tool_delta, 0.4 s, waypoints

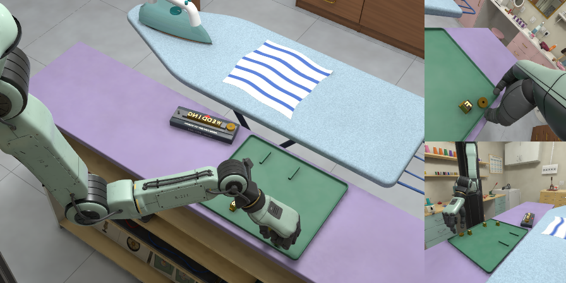R 163 1355 820, 0 100 0, 95 0 -32, 23, tips 20 27 149, 20 85 150, 8 53 90, -13 48 80. Camera 1408, -1 76 65, 100 1 0

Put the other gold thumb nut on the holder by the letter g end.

R512498530501500501500t500500500i501500500m501500499r500500500
